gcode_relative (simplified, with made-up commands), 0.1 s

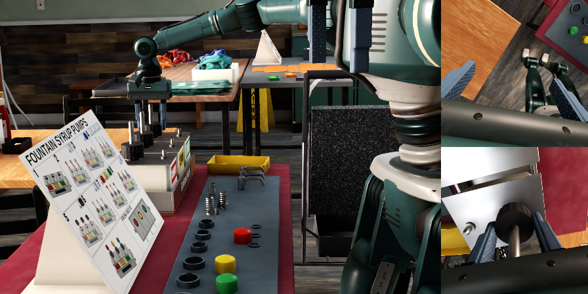R 396 -665 143, 0 0 -100, 94 -35 0, 51. L 321 340 410, 0 0 -100, 0 -100 0, 110. Base. Camera 679 1116 499, -25 -94 -23, -96 26 -3

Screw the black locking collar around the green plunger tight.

T1 G91 G1 X0.4 Y0.5 Z-0.1 A0.0 B0.1 C-11.2 S43.8
